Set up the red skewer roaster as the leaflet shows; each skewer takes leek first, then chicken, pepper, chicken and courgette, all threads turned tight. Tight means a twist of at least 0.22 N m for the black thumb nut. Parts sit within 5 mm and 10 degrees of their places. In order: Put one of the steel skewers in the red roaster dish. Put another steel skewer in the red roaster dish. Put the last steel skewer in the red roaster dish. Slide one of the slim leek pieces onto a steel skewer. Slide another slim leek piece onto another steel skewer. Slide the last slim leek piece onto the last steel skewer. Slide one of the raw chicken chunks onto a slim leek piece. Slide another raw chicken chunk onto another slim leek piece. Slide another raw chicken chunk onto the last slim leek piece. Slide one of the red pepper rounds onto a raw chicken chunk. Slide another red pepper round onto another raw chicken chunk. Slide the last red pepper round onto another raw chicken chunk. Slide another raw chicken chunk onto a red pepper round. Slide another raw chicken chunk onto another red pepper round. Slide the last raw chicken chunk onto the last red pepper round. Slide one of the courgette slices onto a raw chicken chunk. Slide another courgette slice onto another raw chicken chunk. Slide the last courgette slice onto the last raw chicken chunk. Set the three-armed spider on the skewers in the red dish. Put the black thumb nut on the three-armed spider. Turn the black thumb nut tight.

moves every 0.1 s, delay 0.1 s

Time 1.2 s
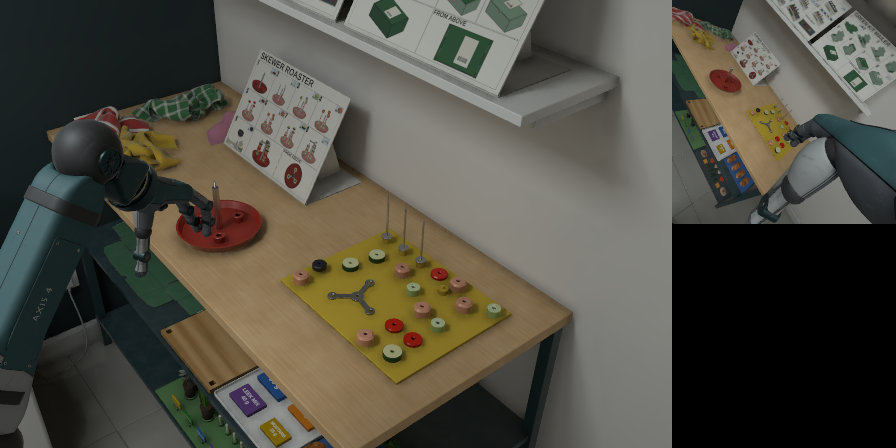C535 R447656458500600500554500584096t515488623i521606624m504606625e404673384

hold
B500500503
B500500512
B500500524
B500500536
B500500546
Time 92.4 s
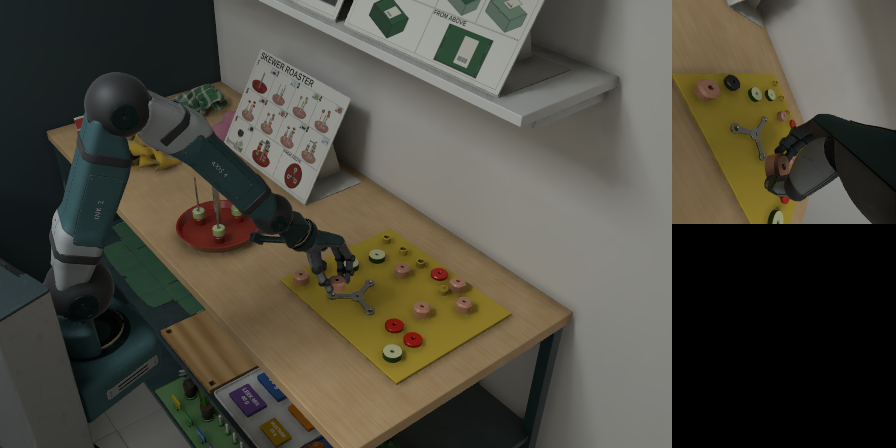C535 R502743547527594478563500578029t515525624i524569625m507568626e422627508

R461487545500486500500
R461487545500486501500
R461487545501486501500
R461487546501486501500
R460488545501486501500
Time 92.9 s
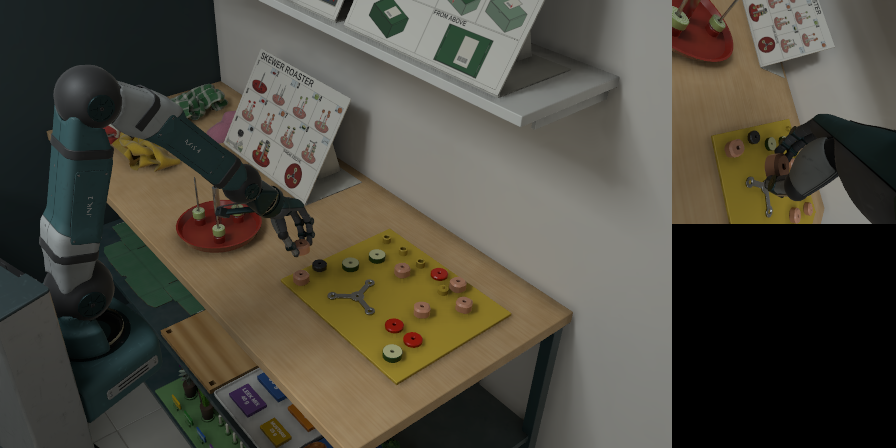C535 R483736569532594485542500591029t515525624i524569625m507568626e411624508

R461487545501486500500
R460487545500486500500
R460487546500486501500
R460487546500487501500
R459488545501487501500
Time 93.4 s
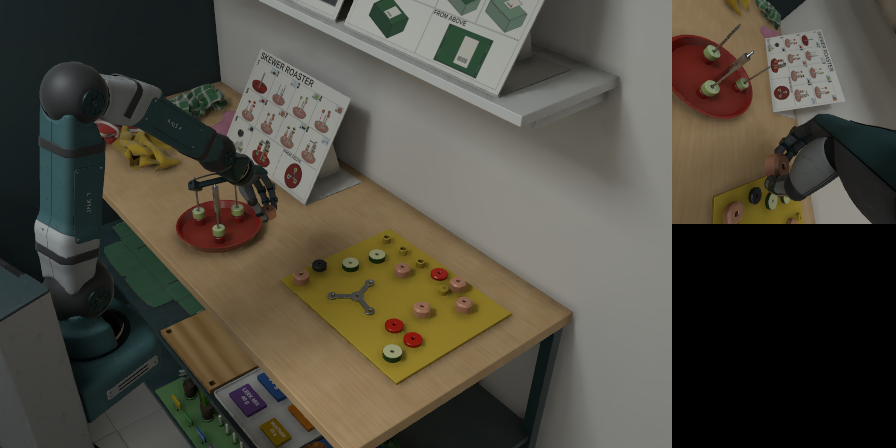C535 R464729592534594493518500598029t515525624i524569625m507568626e405623509

R458489544501487500500
R457491543501487500500
R455495542500487501500
R453498541500487501500
R452500540500488500500
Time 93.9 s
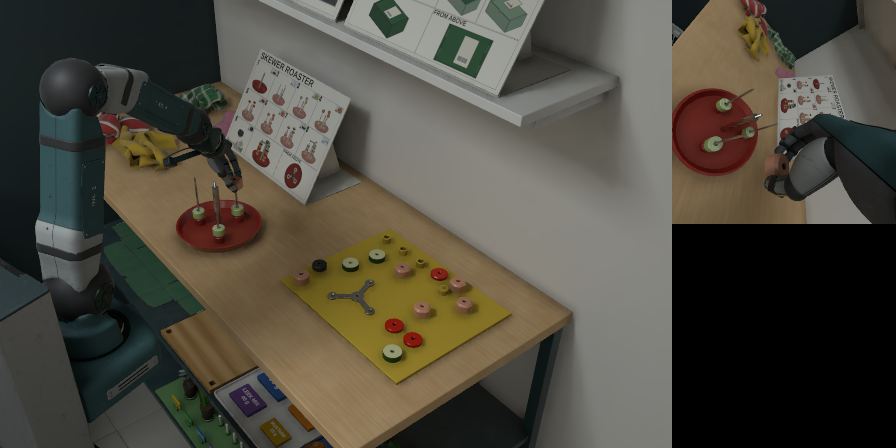C535 R444724613534594501495501600029t515525624i524569625m507568626e403624515

R453500539501488500500
R454502538501489500500
R458506534501491501500
R468512525500493501500
R479516515500496500500
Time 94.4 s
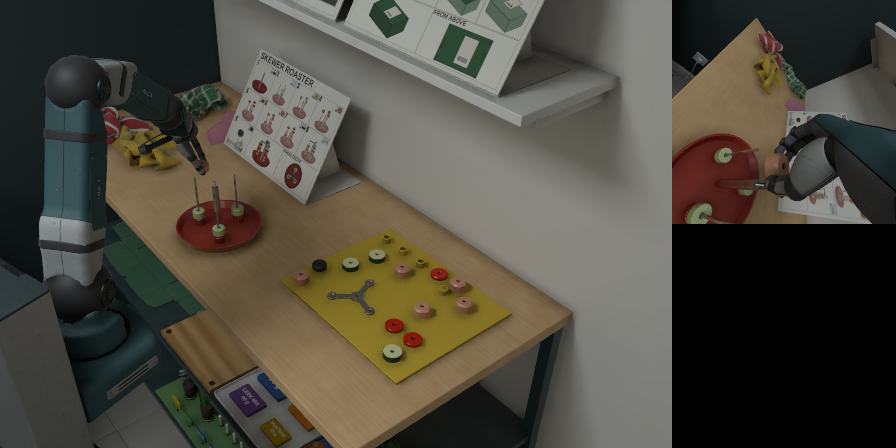C535 R422725632533594508477500597029t515525624i524569625m507568626e401627526

R489511507501498500500
R495504503
hold
hold
R499503500
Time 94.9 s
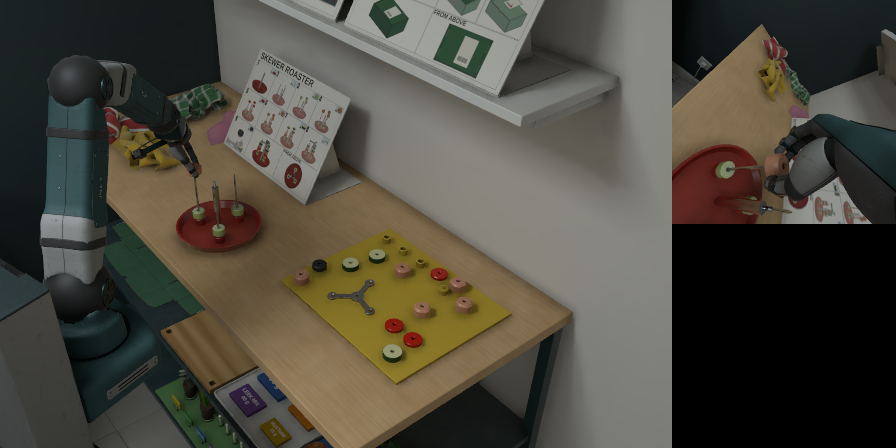C535 R418729635533594509474500596029t515525624i524569625m507568626e400629531

R499505500
R499509500500500500500
R500513500
R500522499
R500531500
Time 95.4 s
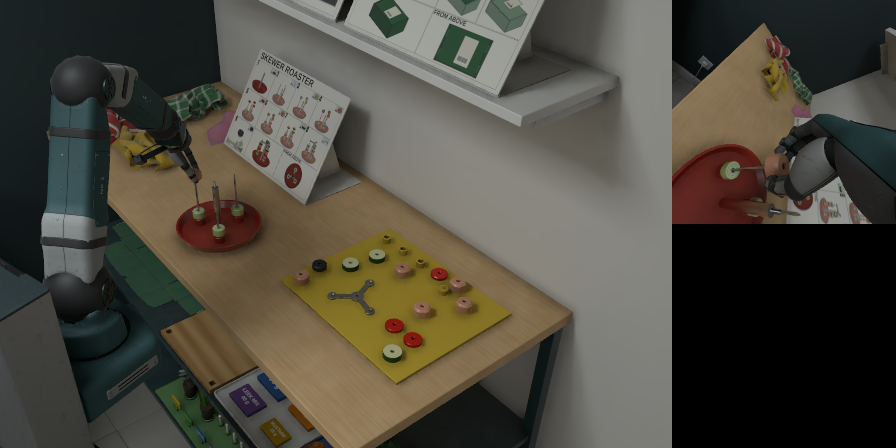C535 R418735635533594509474500596029t515525624i524569625m507568626e401631534

R500539500
R500542500
R500536500
R500526499t500504499
R500513499t500502500i500499500m500499500
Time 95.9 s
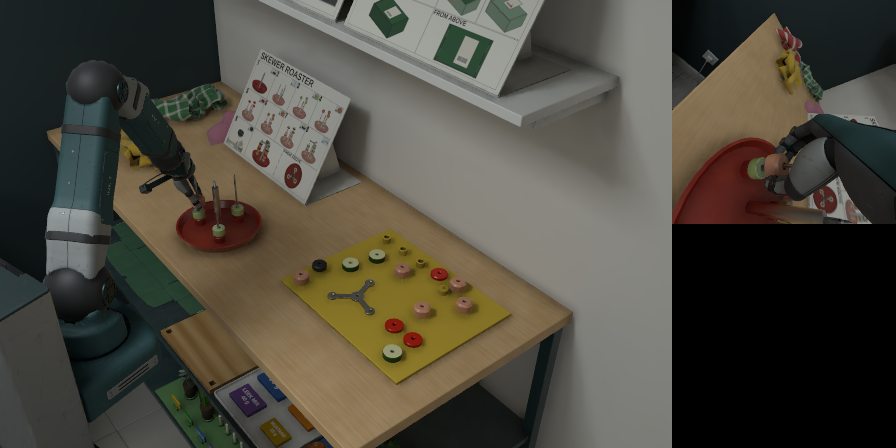C535 R418753635533594509474500596029t515525624i524569625m507568626e402637543

Rt500499500i500501500m500501500
Rt500497500i500504500m500503500
Rt500495500i500506500m500505500
Rt500493499i500507500m500509499
Rt500495500
